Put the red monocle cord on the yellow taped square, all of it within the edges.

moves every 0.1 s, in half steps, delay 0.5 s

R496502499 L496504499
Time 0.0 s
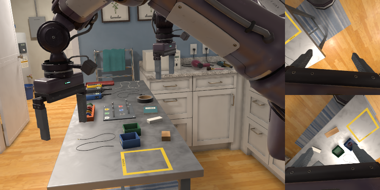C515 R523554512500600500451500413110e592481495 L454562402500600500451500413110e498484343

hold
R500500507500502500500
R503498514499506502500
R508492520498508503500
R517488524498512503500
R524484526497516505500e546490507
R530482530497518505500e554490506
R536480532495520507500e561496510 L498502496
R541482536492522509500e569500513
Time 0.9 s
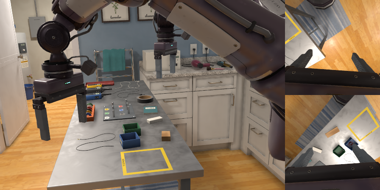C515 R524554513499600500449499414110e594481495 L454562402500600500451500413110e498484343

R547484537489526509500e573502511
R550486537488528511500e577508512
R553488536485528511500e580514511
R555492533481530514500e583520511
R555500526478530514500e585528510
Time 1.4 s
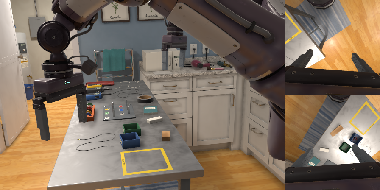C515 R533548522492600496435492425110e603480497 L454562402500600500451500413110e498484343

R552506519475528515500e584536509
R548512511471528517500e582546508
R541520504469526517500e578554507
R531526494466524518500e571566510
R519530486460520519500e561572510
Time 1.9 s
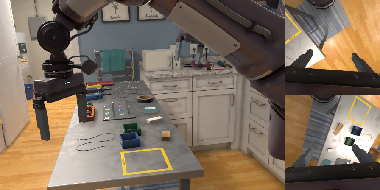C515 R549544532477596485419472448110e622483500 L454562402500600500451500413110e498484343

R506536477459516518500e549576510
R494540474460512519500e538582509
R482548473463508518500e525588510
R471560478468504515500e508584513
R460572480473502511500e490584515
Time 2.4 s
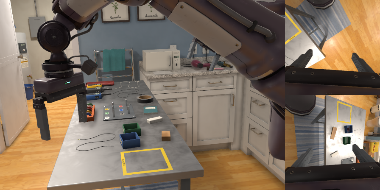C515 R561548534457585468417449478110e641496502 L454562402500600500451500413110e498484343

R449580475478498507500e478580514
R436578466483492508500e464570514
R425574453487488505500e455556513
R414566441488486504500e446546511
R411558429492482502500e437540510
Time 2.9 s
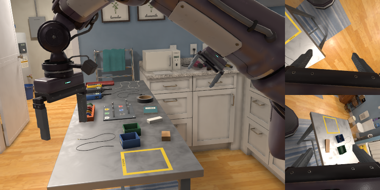C515 R559562526439558446427432510110e649519506 L454562402499600500451500413110e498484343

R409550421497478501500e430528510
R410542416503476499500e424518508
R413534411506472499500e417506504
R420528411511472498500e420494503
R426522417517472497500e421484499
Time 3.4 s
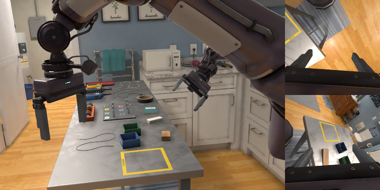C515 R542580515442546433430430514110e635541510 L454562402499600500451500413110e497484343

R434518423521472498500e420474496
R442514433526472498500e425464492
R448512445528474498500e429456490
R453510458531476497500e435452485
R459506472536476498500e441446479
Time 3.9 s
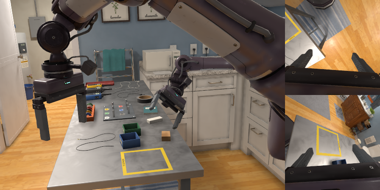C515 R516591489463550422428431490110e610545512 L454562402500600500451500413110e498484343

R463506487537480499500e452440482
R467506502539482500500e461440478
R469504520542484499500e464444478
R469500535542488502500e474444477
R471496543542490502500e482448480
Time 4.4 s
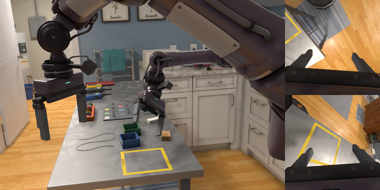C515 R502594473484570431434440455110e585535508 L454562402500600500451500413110e498484343

R473492550539490503500e485452480
R474486552537492503500e489452480
R474482552534494504500e497452483
R479480549530494502500
R481478542528494502500
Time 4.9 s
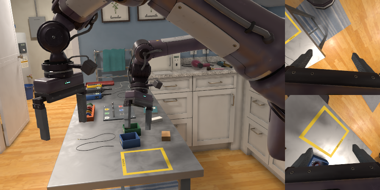C515 R494594477493592461443464426110e571520500 L454562402500600500451500413110e498484343

R482480536522496503500
R486484531518498502500e506470495
R489488524514498500500e508474496
R491492513509500501500
R493498507504500501500
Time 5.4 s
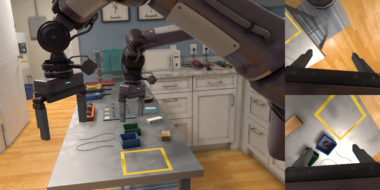C515 R488589491492599492449489415110e565508492 L454562402500600500451500413110e498484343

hold
hold
hold
hold
hold
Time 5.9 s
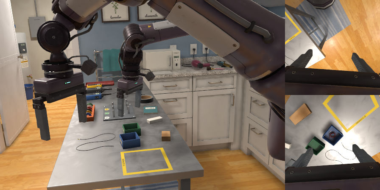C515 R486584498491599505451500413110e563503489 L454562402500600500451500413110e498484343

R493504500
R493506500
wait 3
R496512499500500500460
R496524499500500500460
R496544499500500500460
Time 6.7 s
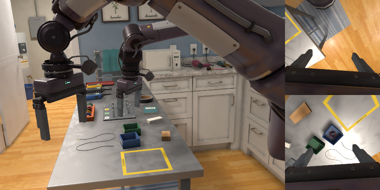C515 R485585498491599505451500413110e563504488 L454562402500600500451500413110e498484343

R496560502501500498460
R494568501500500500460
R494568501500500500460
R494560501500500500468
R494548501e501512506
R493532500
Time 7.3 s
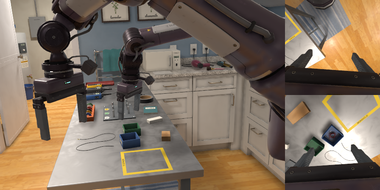C515 R485588498490599505451500413101e562506489 L454562402500600500451500413110e498484343

R493520500
hold
hold
hold
R497506501
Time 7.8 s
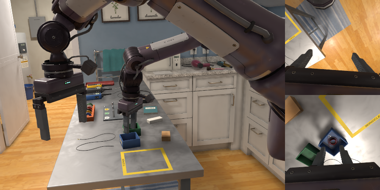C515 R485606498491599505451500413038e560515489 L454562402500600500451500413110e498484343

R494510501
R494514501
R494514501
R494514501500502500500
R494514501
R494514501
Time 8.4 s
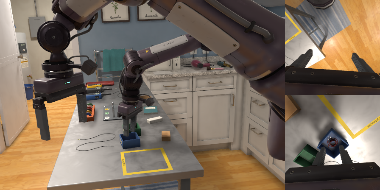C515 R485608498490599505451500413038e560516489 L454562402500600500451500413110e498484343

R494514501
R496514499
R496514499
R494512501
R494512501
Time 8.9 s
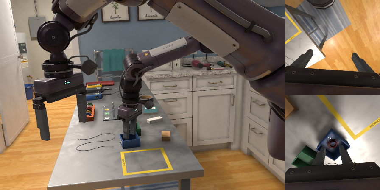C515 R484611499490599505451500413038e559518489 L454562402500600500451500413110e498484343

R494514501
R494516501
R494514501
R494514501
R494512501
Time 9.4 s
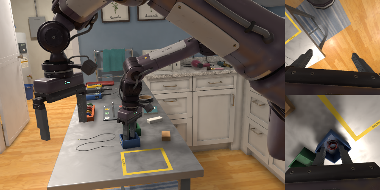C515 R484614499490599505450500413038e558520488 L454562402500600500451500413110e498484343

R496512499
R496512499
R494510501
R496512502
R496514502
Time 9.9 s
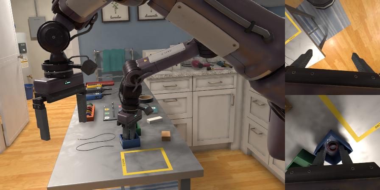C515 R484617499490599505451500413038e557522488 L454562402500600500451500413110e498484343

R496504499
hold
hold
hold
R497504501
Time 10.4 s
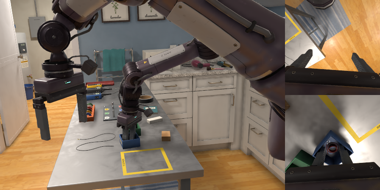C515 R483618499490599505450500413038e557523487 L454562401499600500451500413110e498484343

hold
R497504501498500499462
hold
R497506501501500498500
hold
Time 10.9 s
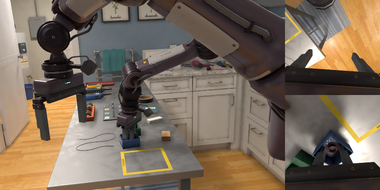C515 R483618499490599505451500413038e557523487 L454562402500600500451500413110e498484343

hold
hold
hold
hold
hold
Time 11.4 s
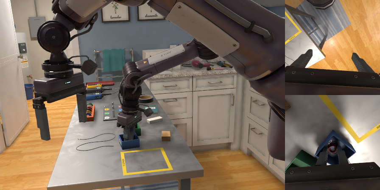C515 R484618499491599505451500413018e557523487 L454562402500600500451500413110e498484343

hold
hold
hold
hold
R496496499
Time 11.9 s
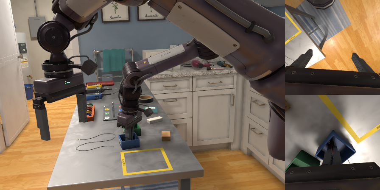C515 R484618499491599505451500413004e557523487 L454562402500600500451500413110e498484343

R496482499
R496462499
R497446498
R499438494
R501438488
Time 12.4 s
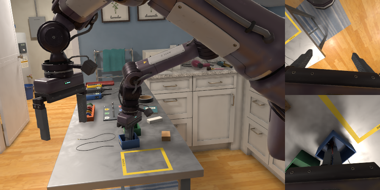C515 R484618499491599505451500413004e557523487 L454562402500600500451500413110e498484343

R502450487
R503464485
R502478487e519472511
R498490492
R498498496
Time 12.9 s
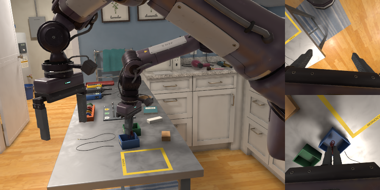C515 R484606498491599505451500413003e559516489 L454562402500600500451500413110e498484343

hold
hold
R496504499
hold
hold
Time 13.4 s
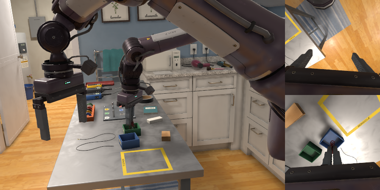C515 R485596495491599505450500413003e561510489 L454562402500600500451500413110e498484343

hold
hold
hold
hold
hold
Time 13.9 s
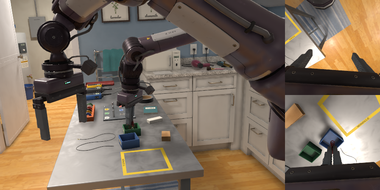C515 R485596494491599505451500413003e561509489 L454562402500600500451500413110e498484343

hold
hold
hold
hold
hold
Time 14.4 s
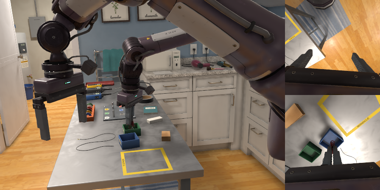C515 R485596494491599505451500413003e561509489 L454562402500600500451500413110e498484343

hold
hold
hold
hold
R503500488
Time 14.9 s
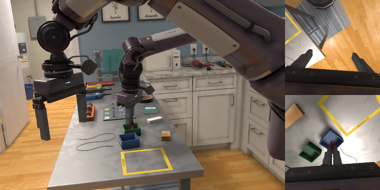C515 R485596494491599505451500413003e561509489 L454562402500600500451500413110e498484343

R512496472
R527496450
R538504431
R539526425e527496524
R535550427e516510519
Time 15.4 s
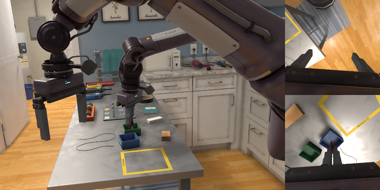C515 R485596494491599505451500413003e561509489 L454562402500600500451500413110e498484343

R524570437e502522508
R512578447
R501570460
R492556470
R489540480
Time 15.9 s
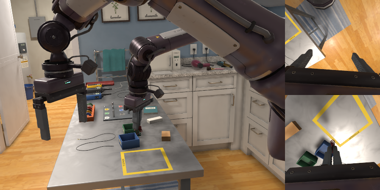C515 R494597480491599506451500413003e566508494 L454562402500600500451500413110e498484343

R491526489
R493514493
hold
R497502501
hold
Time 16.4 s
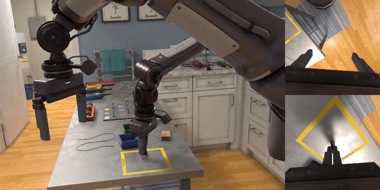C515 R497615466491599505450500413003e562517492 L454562402500600500451500413110e498484343

hold
hold
hold
hold
hold
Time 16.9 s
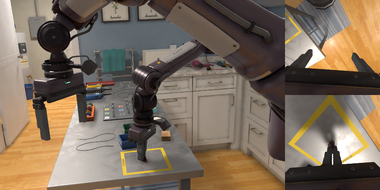C515 R496618464491599505451500413003e560519491 L454562402500600500451500413110e498484343

R496504499500500500537
hold
hold
hold
hold
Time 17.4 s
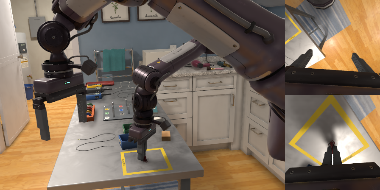C515 R496618465491599505451500413003e560519491 L454562402500600500451500413110e498484343

hold
R497502501
R497490501
R497476501
R496452499
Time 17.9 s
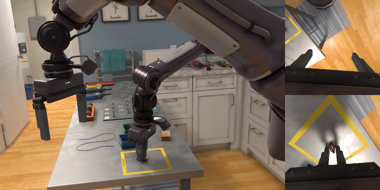C515 R496618465491599505451500413024e560519491 L454562402500600500451500413110e498484343

R497432498e520452509
R497428498
R497438501
R496456499
R496474499
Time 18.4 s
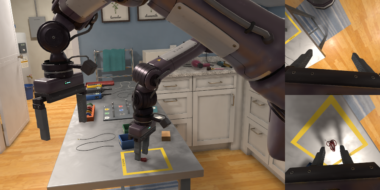C515 R496615465491599505451500413040e561517491 L454562402500600500451500413110e498484343

R496490499
R496498499
hold
hold
hold
